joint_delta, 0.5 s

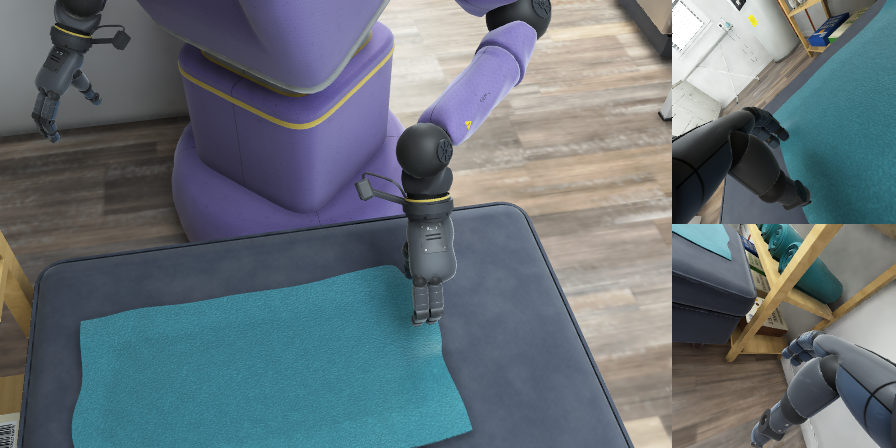R joints 6 16 -35 132 -19 -81 37, 422 -131 517, 0 0 -100, 100 0 0, 83, tips 17 -11 104, 26 92 107, 7 92 107. L joints -20 38 26 120 15 -62 55, 398 533 517, 1 1 -100, -71 -70 -2, 62, tips 17 -1 106, 26 -79 107, 7 -79 107. Torso joints 76. Camera 923 760 1341, -53 -36 -77, -57 82 0

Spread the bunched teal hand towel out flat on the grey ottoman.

L506488485476484523497499t500500500i500500500m500500500
